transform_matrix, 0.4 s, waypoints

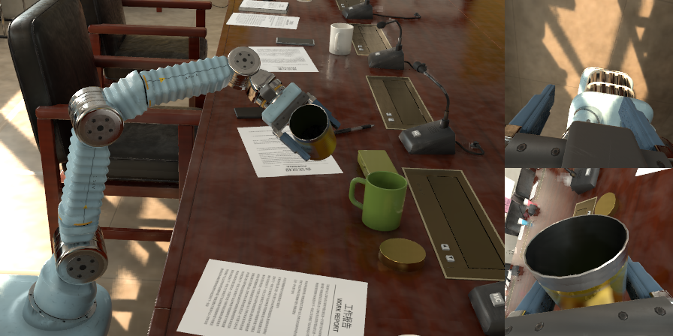R 69 -722 920, -39 -76 -52, -41 65 -64, 81. L 425 202 838, 0 0 -100, 0 -100 0, 94. Camera -1200 -589 1483, 89 0 -45, 2 -100 4
right matrix: -0.826 -0.406 -0.392 0.069 0.039 0.652 -0.757 -0.722 0.563 -0.640 -0.522 0.920; gripper: 0.081
left matrix: 1.000 0.000 -0.002 0.425 0.000 -1.000 0.000 0.202 -0.002 0.000 -1.000 0.838; gripper: 0.094

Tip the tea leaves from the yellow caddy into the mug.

right matrix: -0.951 -0.254 -0.177 0.084 0.011 0.543 -0.840 -0.815 0.309 -0.801 -0.513 0.919; gripper: 0.072
left matrix: 1.000 0.000 -0.001 0.425 0.000 -1.000 0.000 0.202 -0.001 0.000 -1.000 0.839
